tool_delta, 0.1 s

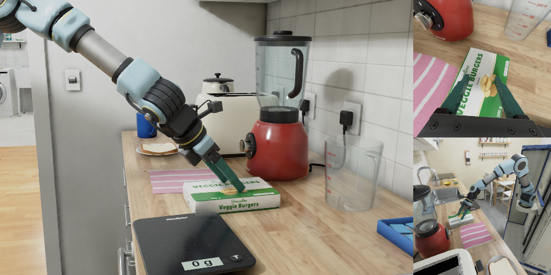R 55 288 870, 57 76 29, 45 0 -89, 60. Camera 338, 0 21 98, 100 -1 0

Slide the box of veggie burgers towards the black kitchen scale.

R461488474501497500501
